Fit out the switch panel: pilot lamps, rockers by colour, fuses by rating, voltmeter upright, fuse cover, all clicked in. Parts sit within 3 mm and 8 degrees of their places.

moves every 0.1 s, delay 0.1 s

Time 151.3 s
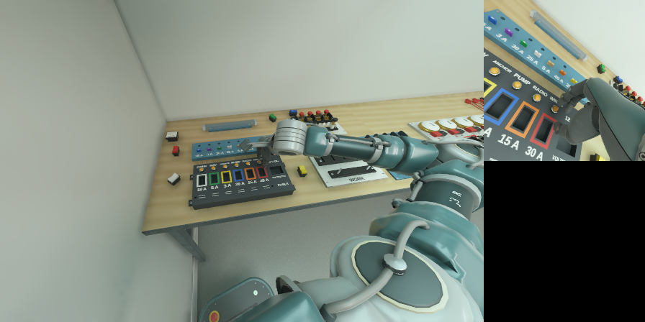C549 R519610349500600500485500599026t515528624i525572628m506566625r490540566l479539559e603562300

Ri499494498
hold
hold
Rt500496501i500505501m500496498
Rt500484502i498518502m499484486
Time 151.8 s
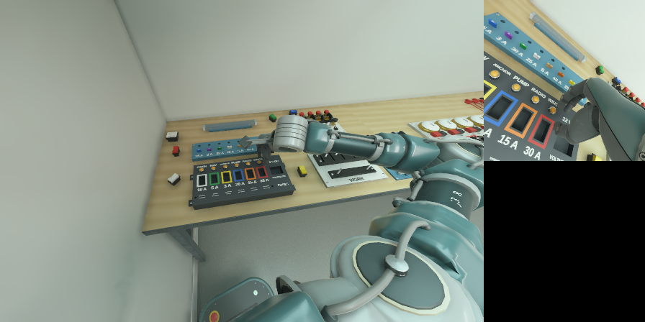C549 R519609349500600500485500599023t515528624i524566626m506565625r490540566l479539559e603562301

Rt500470501i497531500m499480469
Rt500466498i493532497m500482460
Rt500474497i494522496m501493468
Ri495510497m501499481
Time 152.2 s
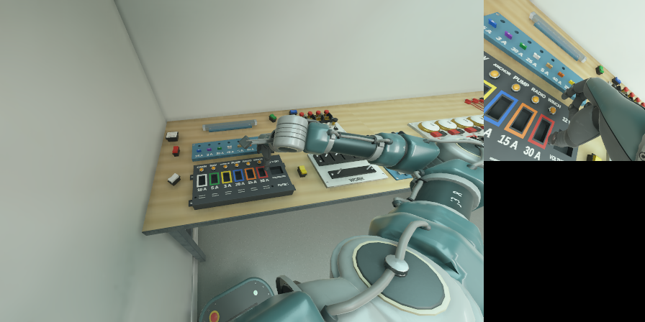C549 R519609349500600500485500599053t515502626i520595627m505544594r490540566l479539559e603562301

hold
Rm500501496
hold
R497500499500499500500t500508502i499491502m500500499
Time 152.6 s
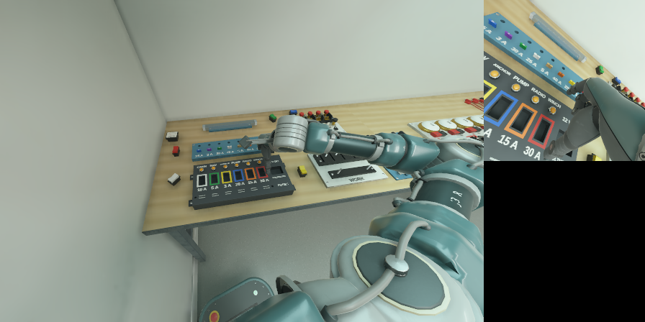C549 R519609349500600500485500599072t515488623i516605624m506544575r490540566l479539559e603562301

R490500498500497500500t500513502i499485502
R480500496500494500500t500515500i500484497
R467499495500491500500t500511497i500488493e483508520
R458500493500488500500t500509491i500490485
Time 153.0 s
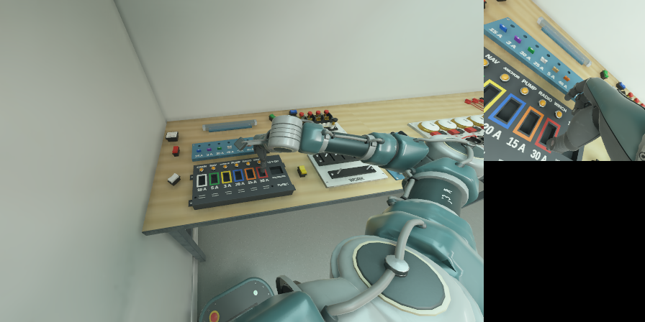C549 R511609348500600500477500597046t515504624i515586622m506544574r490540566l479539559e598565306

R450500492500486499500t500511485i501490486
R447500491501485499500t501510485i502490490
R446500492501484500500t501511490i502490496
R446501492500484500500t501508497i500498500
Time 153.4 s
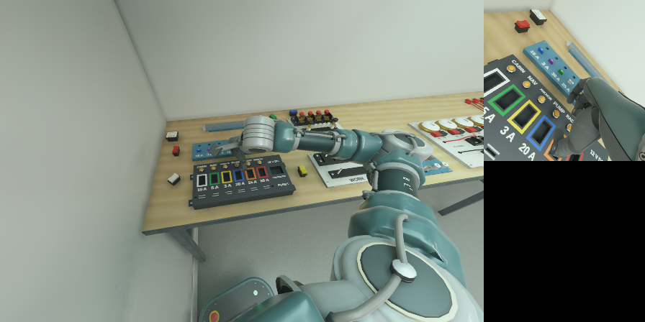C549 R493609346501600500459500591029t516515609i516575608m506544574r490540566l479539559e587569316

R446501491500484500500t500504498i500499499m500500499r500500499e459507523
R446500491500485500500t500501499i500497500m501500500r500500501e459507520
R447500492500485501500t500502499m501500500e458505517
R447501492500484501500m500500501r500500501
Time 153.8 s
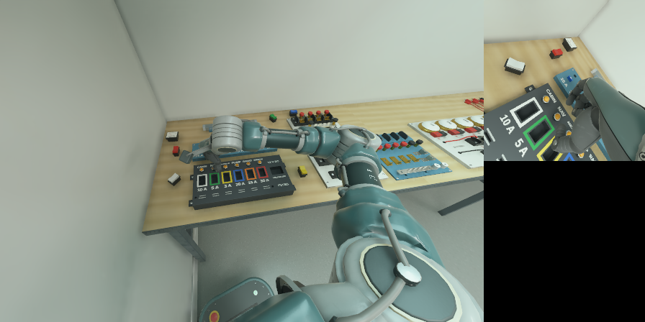C549 R468610342501600499437501578021t516521606i517570608m507544574r490540566l479539559e564574327

R446500492501484500500t501504500i500499500m499500500
R447501491501485500500t500502500i500497499r500500499
R450503492501486500500t501504499i501495498m500500497r500500497l500500498
R457506493500488500500t500499500i500500499m501500500r500500499l501500500
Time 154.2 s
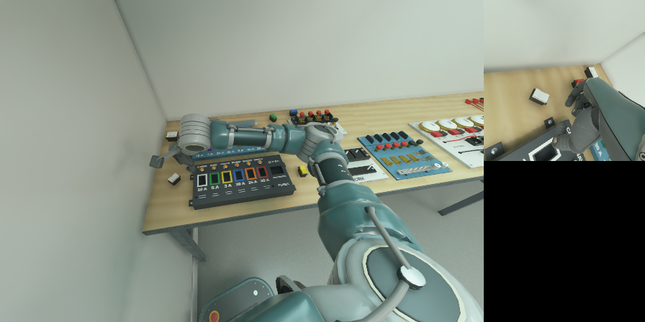C549 R446610339502600500421502562015t517525606i517567607m506543574r490540565l479539559e545576331

R470510495500491501500t500500501i499502500m500500501r500500501l500500501
R484512496500495501500t500499501i499503501
R494508498
hold
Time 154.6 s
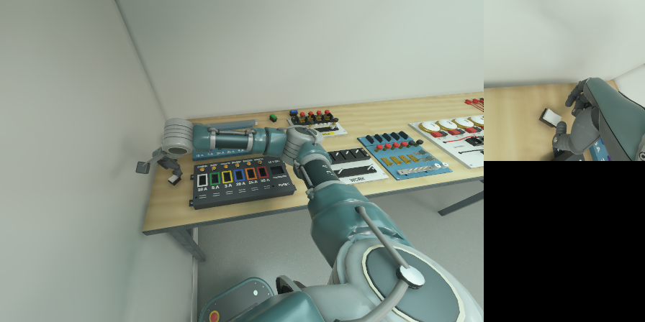C549 R437615338502600500416502555016t517525607i517569607m506543574r490540566l478539560e539578331

R499500499
hold
R500501499
R500504499
R500509498500502501500
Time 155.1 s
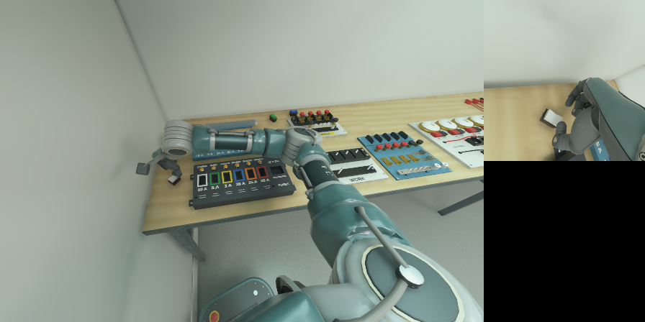C549 R437615338501600500416501555017t517525607i517569607m506543574r490540566l478539560e538578331

R499514498
R500516498
R500516499e502505498
R500515499
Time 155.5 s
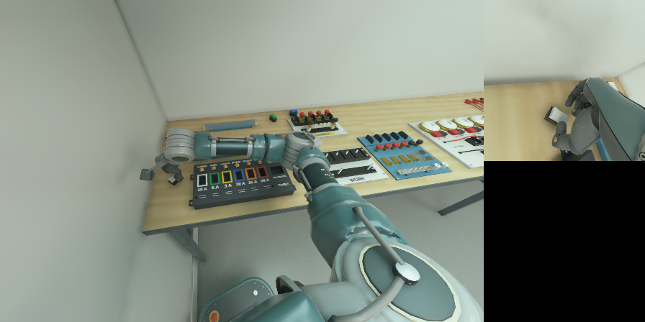C549 R437621338500600500417501556017t517525607i517569607m506543574r490540566l478539560e539582330

R500510499
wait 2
Rt500501499
Rt501505499i501495500
Rt501505500
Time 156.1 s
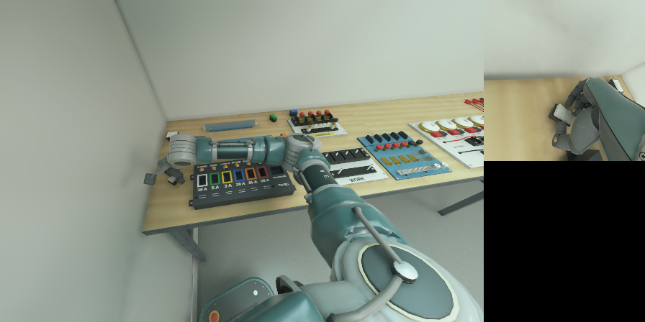C549 R437625338500600500417501556016t517525607i517569607m506543574r490540566l478539560e540583330

Rt500504500
Ri500495500
Rt500501500i500495500
Rt500502500i500495500
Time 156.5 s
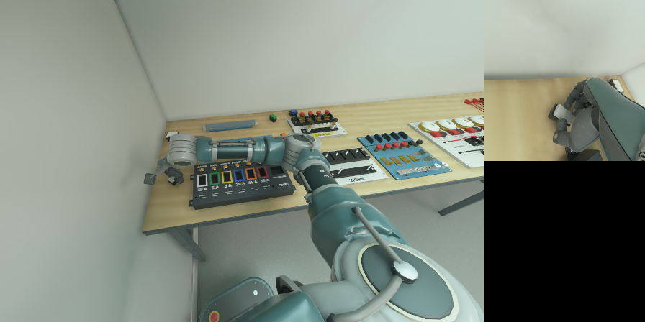C549 R437625338500600500417500556008t517530606i518563608m506543574r490540566l478539560e540583330

Ri500499500
Rt500503498i500497498m500500499r500500499l501500499
Rt501506497i502493496m500500497r500500497l501500497
Rt501509495i502490494
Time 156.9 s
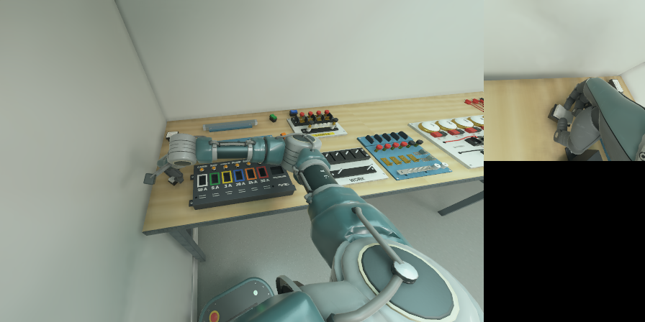C549 R437624338500600500417500556007t517531606i518561608m506543574r490540566l479539560e540583330

R499495499t501509496m500500497r500500497l501500497
R499489499t501510495i502488494m500500497r500500497l501500497
R500480498m500500497r500500497
R502473498501499500500m500500497r500500497l500500498
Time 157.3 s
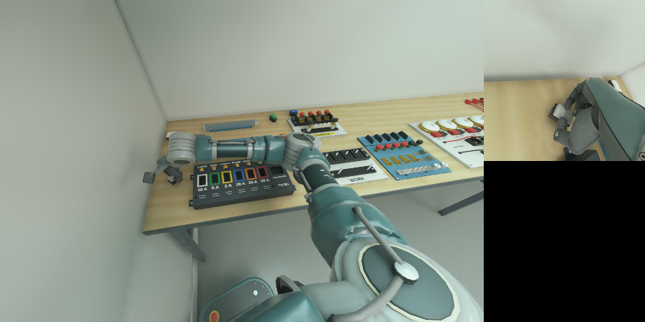C549 R437622338500600500417500556006t518531606i518561608m506543570r490540562l479539556e539581330

R505471498501496500500m500500497r500500497l500500498
R509473498500492500500
R514481497500489499500m500500497r500501497l500501498
R518489496500486500500
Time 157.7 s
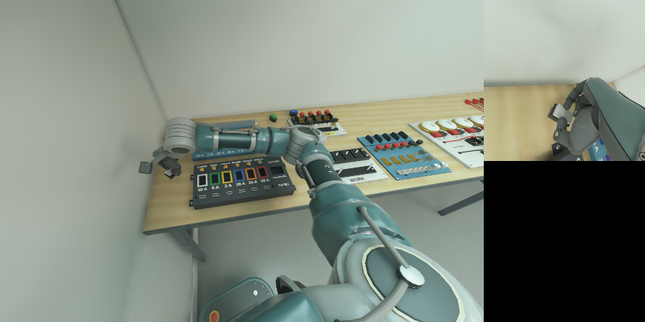C549 R440610338500600500413500549006t519531607i519561608m506543566r491540559l479540553e543576332

R521496495500483500500
R522499496500482500500t500510495m500501498r499501499l500501499
R522500495499481500500
R522500495499481500500
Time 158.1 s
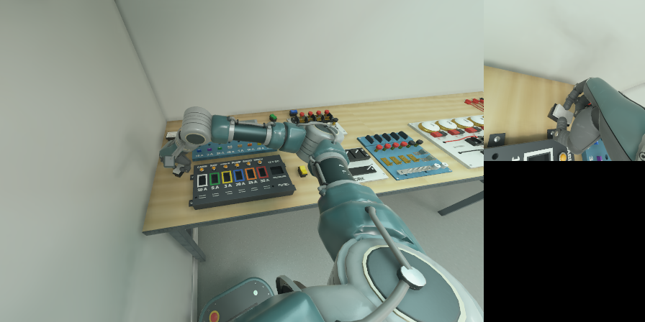C549 R448609336500600501405500530006t519531607i519561608m506544564r490541557l479541552e551575331

R523500495500481500500m500501499r500502499l500501499
R523500495500482499500
R521502496500483499500e518496495
R518504496500485500500
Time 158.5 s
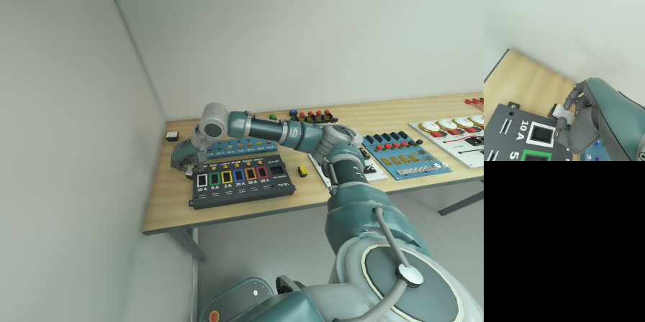C549 R458609334500600500400500500007t519531607i519561608m506545562r490543556l478542551e562574328

R514508497500489500500
R509512498500493500500
R504511499500496499500
hold
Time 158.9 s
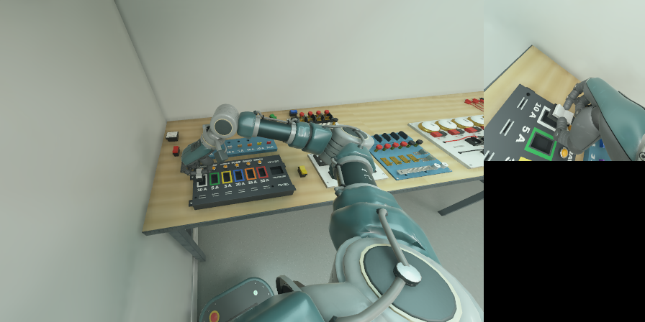C549 R464613334500600500401500485007t519531607i519561608m506545562r490543556l478542551e566575326

R499501498
hold
hold
R499501499499499500500
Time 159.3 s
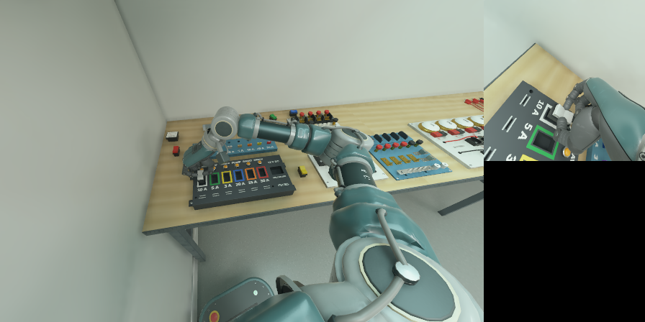C549 R464613334500600500401500484007t519531607i519561608m506545562r490543556l478542551e566575326

R499503499497498499500
R499504499497498498500
R499505499
R499505499
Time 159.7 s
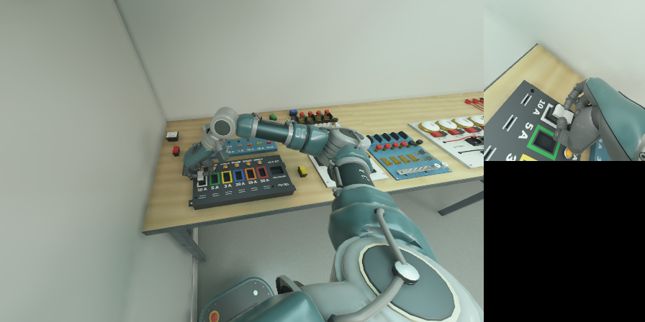C549 R464615334502600497402501482007t519531607i519561608m506545562r490543556l478542551e565576327

R499506499
R499504498
R499503498
hold
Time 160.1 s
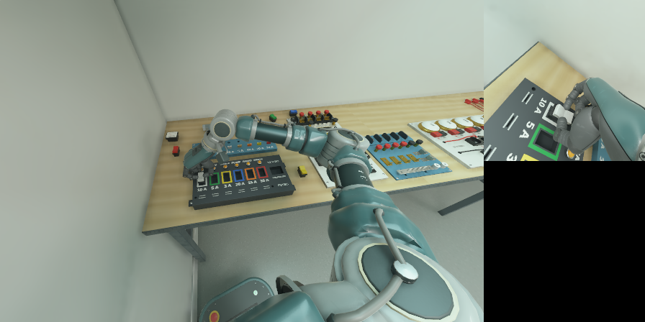C549 R463617334502600497402501482007t518531607i519561608m506545562r490543556l478542551e564577327

hold
hold
R499506498
R499509498
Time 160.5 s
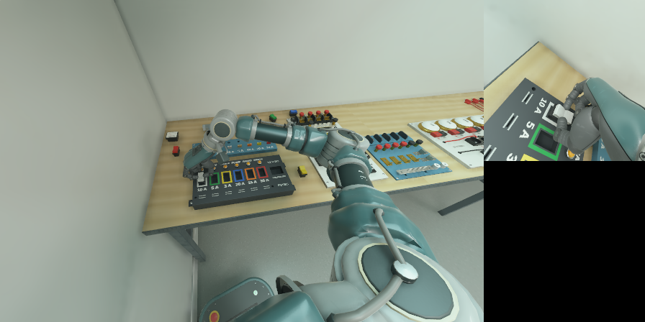C549 R463617334502600497402501482007t518531607i519561608m506545562r490543556l478542551e564577327

R499509498
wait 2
Rt500505497i501494497
Rt500500501i500499500
Rt500499500i500501500
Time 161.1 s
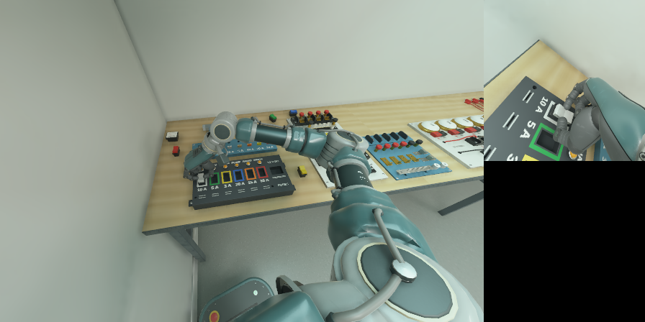C549 R463618334502600497402501482007t518531606i519561608m506545562r490543556l478542551e564578326

Rt500498500i500502500
Rt500497500i500503500
Rt500496500i500504500
Rt499495501i498507501m500499504r500498504l500498503
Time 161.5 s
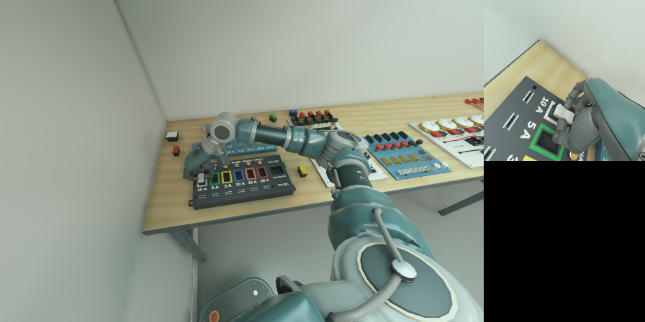C549 R463619334502600497402501482011t518529606i519563607m506545562r490543556l478542551e564578326

Rt499495501m500498507r500499504
Rt499495501i499503500m500499508r500498507l501498506
Rt499496501m500499507l500500504
R500497499t499498501i500499500m500500505r500500503l500500502
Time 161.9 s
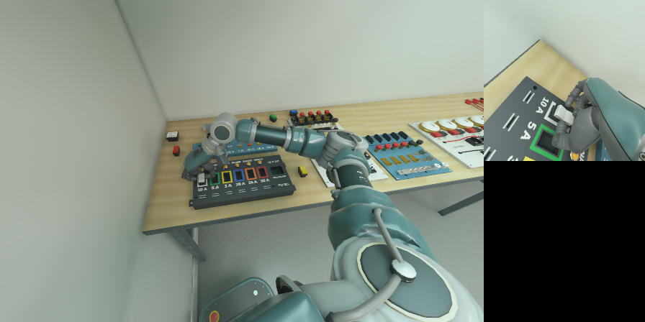C549 R463619334502600497402502482017t517524606i517568608m506544570r490541562l478540555e564578326

R500491499t500502500r500500502l500500502
R500489499r500500502
Rm500500501
Rt500501500r500500502l501500501
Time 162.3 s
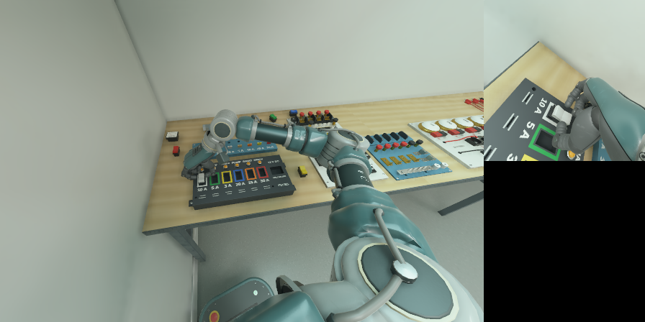C549 R464616334502600497402502482015t517525606i517567608m506543574r490541565l478540558e564577326

Rt500501500
Rl500500501
Rt501505500i501495500l500499501
R499499498
Ri500495500
Rt500502500i500495500
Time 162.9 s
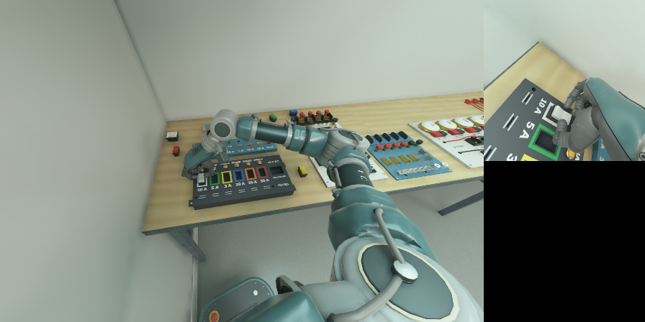C549 R463616334502600497402501482008t518530607i518563608m506543574r490541566l479539560e564577326

Ri501495500
Rt500502500i501495500
Rt500503500i501494500
Rt500504500i500495500
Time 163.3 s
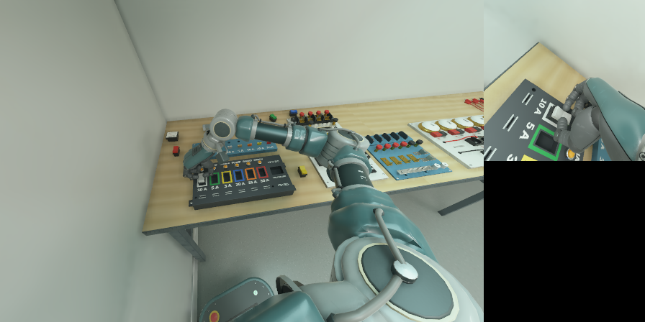C549 R463616334502600497402502482003t518532607i519558608m506543574r490541566l479539560e564577326

Rt500504500i500495500
Ri500496499
Rt500503499
Rt500503499
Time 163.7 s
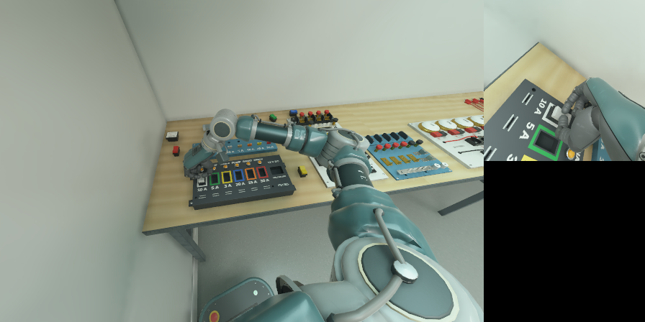C549 R463616334502600497402502482000t518536607i519553608m506543574r490541566l479539560e564577326

R500502499501501501500t500504500
R500505498502502502500t500504500i500499500
R501508498502502502500t500504500
R501514498t500501499i500499500
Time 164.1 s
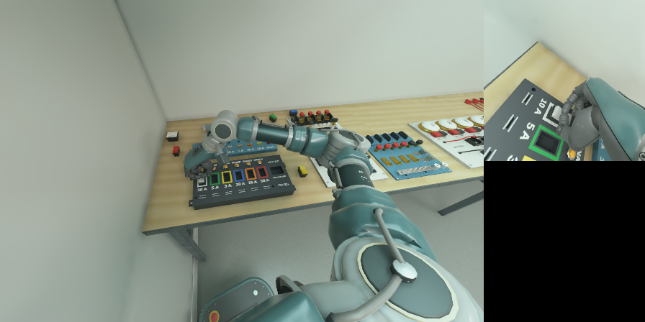C549 R463617334500600498401500483000t518539607i519552607m506543574r490541566l479539560e565577326

R501519499t501504497i501495497m500500498r500500498l500501498
R502523499t501508496i502491496m500500497r500500497l501500497
R502522499t501510495i502491496m500500497l501501497
Rm500500497r500500497l501501497
